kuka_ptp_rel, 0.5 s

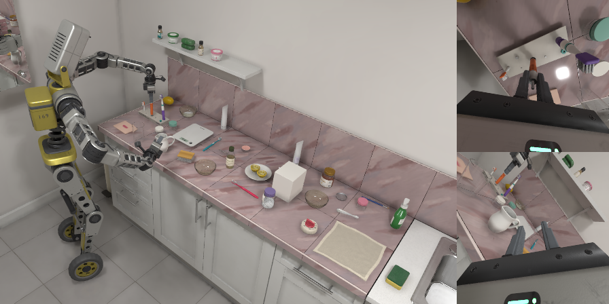R joints 38 87 -74 101 31 46 154, 442 -309 171, 64 76 1, 32 -28 90, 34. L joints 97 25 -109 59 -77 80 17, 581 201 138, 1 0 -100, -25 -97 0, 16. Torso joints 468. Base. Camera -152 -1943 1325, 44 69 -57, 87 -49 8

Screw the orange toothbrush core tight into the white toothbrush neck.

L: PTP_REL {A1 -1.53, A2 -0.22, A3 -0.28, A4 -0.33, A5 -0.57, A6 -1.47, A7 -0.02}
L: GRIP(0.1)
